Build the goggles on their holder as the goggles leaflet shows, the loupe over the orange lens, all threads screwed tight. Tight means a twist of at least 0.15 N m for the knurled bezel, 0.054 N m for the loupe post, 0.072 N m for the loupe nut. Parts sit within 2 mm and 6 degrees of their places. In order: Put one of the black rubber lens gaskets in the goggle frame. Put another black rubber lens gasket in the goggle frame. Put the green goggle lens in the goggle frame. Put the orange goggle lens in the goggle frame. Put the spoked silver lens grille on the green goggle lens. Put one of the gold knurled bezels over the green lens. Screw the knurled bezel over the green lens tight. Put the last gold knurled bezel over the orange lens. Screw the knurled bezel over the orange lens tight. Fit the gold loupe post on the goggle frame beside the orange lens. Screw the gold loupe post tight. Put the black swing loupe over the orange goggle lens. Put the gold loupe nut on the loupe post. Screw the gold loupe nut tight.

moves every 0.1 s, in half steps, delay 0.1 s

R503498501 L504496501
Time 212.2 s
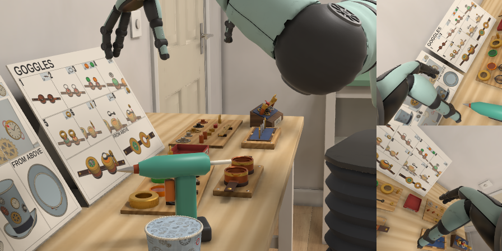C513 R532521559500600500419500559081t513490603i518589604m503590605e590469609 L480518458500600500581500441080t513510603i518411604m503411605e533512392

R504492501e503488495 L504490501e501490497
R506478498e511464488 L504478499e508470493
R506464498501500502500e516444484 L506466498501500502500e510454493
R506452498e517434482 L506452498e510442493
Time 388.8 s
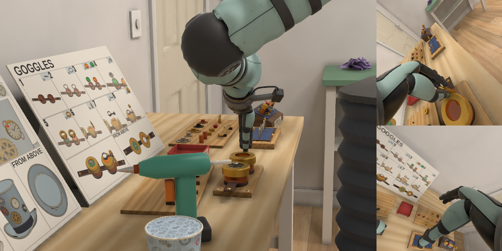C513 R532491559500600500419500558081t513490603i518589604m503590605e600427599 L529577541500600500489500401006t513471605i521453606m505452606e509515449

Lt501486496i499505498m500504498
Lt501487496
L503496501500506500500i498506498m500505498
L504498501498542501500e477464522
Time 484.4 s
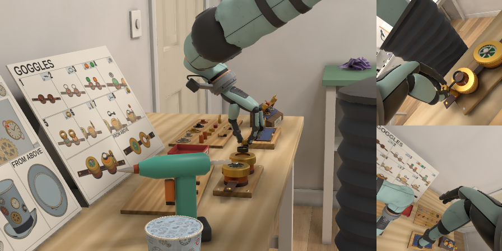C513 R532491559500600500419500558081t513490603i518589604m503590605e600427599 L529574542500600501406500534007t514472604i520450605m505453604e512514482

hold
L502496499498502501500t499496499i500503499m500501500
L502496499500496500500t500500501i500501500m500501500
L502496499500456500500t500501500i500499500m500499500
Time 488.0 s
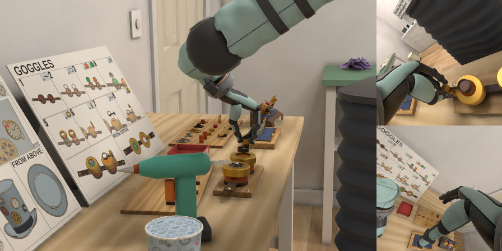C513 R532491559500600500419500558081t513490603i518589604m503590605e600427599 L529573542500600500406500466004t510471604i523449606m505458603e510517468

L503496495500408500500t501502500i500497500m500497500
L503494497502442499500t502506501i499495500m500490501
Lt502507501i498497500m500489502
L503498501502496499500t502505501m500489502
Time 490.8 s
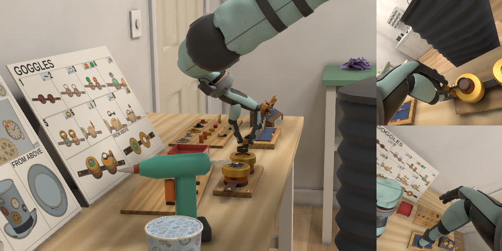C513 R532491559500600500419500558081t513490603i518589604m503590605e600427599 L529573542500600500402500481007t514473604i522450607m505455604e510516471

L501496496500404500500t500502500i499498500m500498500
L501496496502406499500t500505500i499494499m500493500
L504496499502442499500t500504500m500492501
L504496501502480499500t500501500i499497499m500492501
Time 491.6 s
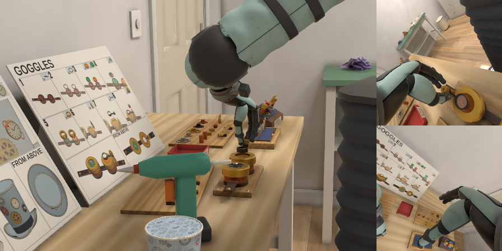C513 R532491559500600500419500558081t513490603i518589604m503590605e600427599 L529573542501600500437500423014t513475605i520448606m505447605e511519453

Lt499500500i500506500m500505500
L502496499m500505500
Li500501499m500505500
Lt500498500i500502499m500501500
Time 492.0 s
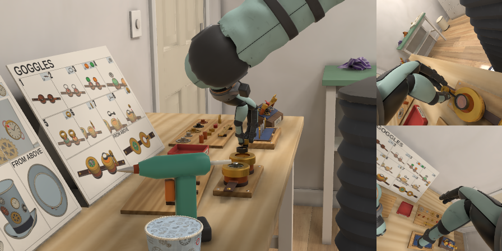C513 R532491559500600500419500558081t513490603i518589604m503590605e600427599 L529573542500600500437500423010t512475605i520452606m506452606e511519453

Lt501490497i499506498m500503498
Lt502484495i498509498m499505497
Lt502486495
Lt502485495i498508497m499506497
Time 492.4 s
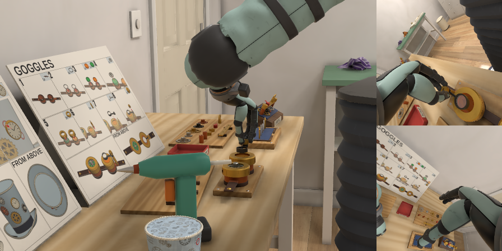C513 R532491559500600500419500558081t513490603i518589604m503590605e600427599 L529573542500600500437500423007t513473604i520453606m505453605e511519453

Lm500506497
Li498508497
Lt501485495i498508497
Lm500507497
L502496499500506500500t501484494i498509496
L502498499501542502500m500507496
L502498499499578503500e494490563
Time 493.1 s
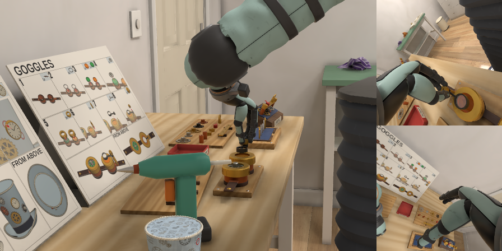C513 R532491559500600500419500558081t513490603i518589604m503590605e600427599 L529573542500600500435500424006t513472604i520454606m505453605e511519454

L503498501498594501500t501482494i497511496m499508496
L503498501499592498500t500482493i497513495
L502496499500556500500t499484494i497513495m500506497
L504498499500520500500t498482493i496514494m500506497
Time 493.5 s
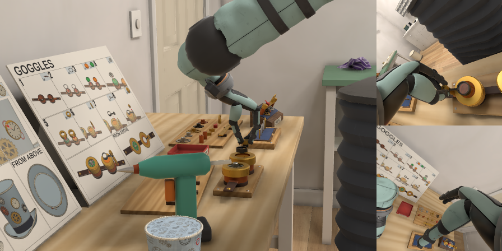C513 R532491559500600500419500558081t513490603i518589604m503590605e600427599 L529573542500600500402501478005t515471604i521452606m504454604e510516468

Lt497483493
hold
L502496499t497487495i497511496m500504498
Lt499496499i500504499m500501500
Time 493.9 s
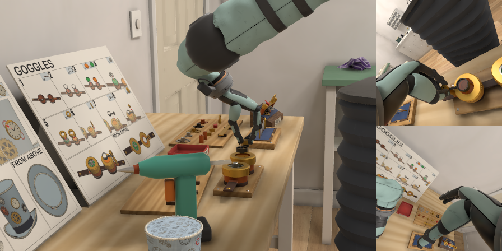C513 R532491559500600500419500558081t513490603i518589604m503590605e600427599 L529574542501600501401501487005t516471604i521451606m504455604e510516471

L502496499499494503500t500501500i501500500m500499500
L502496499499456503500t500501500i500499500
L502498499500422500500t499502500i499498500m500498500
L501496497502442499500t499502500i499498500m500498500
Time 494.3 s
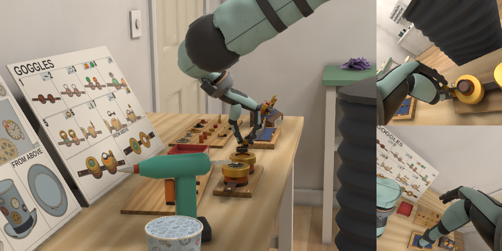C513 R532491559500600500419500558081t513490603i518589604m503590605e600427599 L529573542500600499406499465009t516473604i522450607m504453604e510517463

Lm500498500
L502490499t499507500i500491499m501490500
L503484501t498506500m501488500
L503476501t498504500i499494499
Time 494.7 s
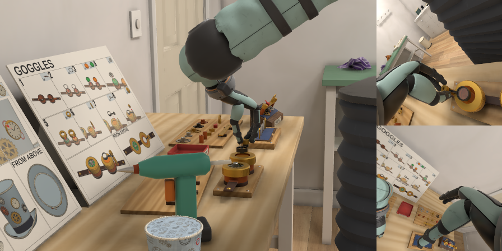C513 R532491559500600500419500558081t513490603i518589604m503590605e600427599 L529572542500600500414500449019t515477604i521445606m505447605e509517461

L504468499500498500500i499499499m501498500
L511454496500490500500t499505500i500495500m500495501
L521442493500482500500t499511500i500490500m500490500
L532442490500474500500t499511500i500489500m500489500
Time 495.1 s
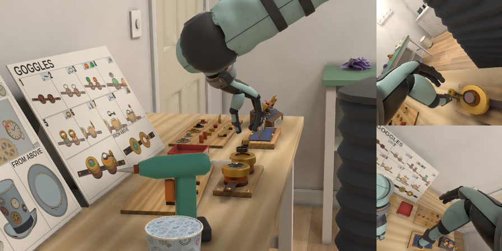C513 R532491559500600500419500558081t513490603i518589604m503590605e600427599 L530564541500600500417500445031t513482604i520439605m505438605e507513458

L541448489499470498500t500508500m500493500
L541456491499468498500
L535464491500470500500
L522478495500482500500
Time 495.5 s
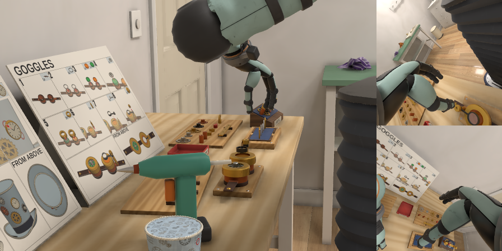C513 R532491559500600500419500558081t513490603i518589604m503590605e600427599 L538554539500600500432500427049t513491604i520430605m505430605e505509453

hold
hold
L502498499
hold
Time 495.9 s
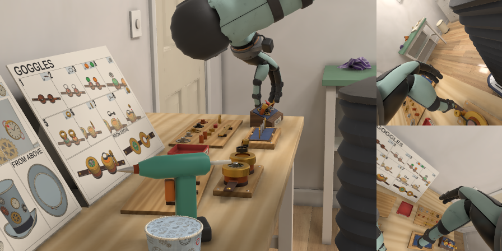C513 R532491559500600500419500558081t513490603i518589604m503590605e600427599 L539552539500600500436500424049t513492604i520430605m505429605e505509453

hold
hold
hold
hold
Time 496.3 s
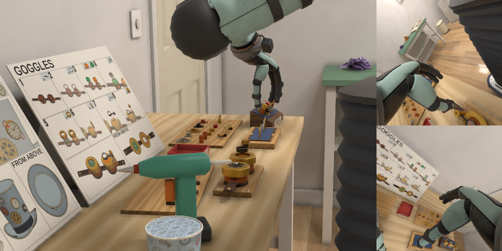C513 R532491559500600500419500558081t513490603i518589604m503590605e600427599 L540552539500600500435500424049t513492604i520430605m505429605e505509452

hold
hold
hold
hold
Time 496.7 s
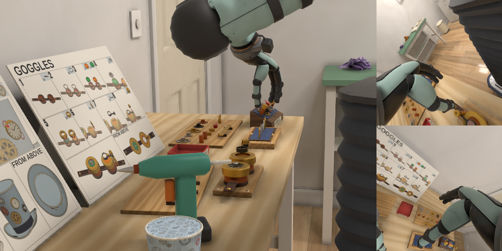C513 R532491559500600500419500558081t513490603i518589604m503590605e600427599 L539552539500600500435500424049t513492604i520430605m505429605e505509453

done
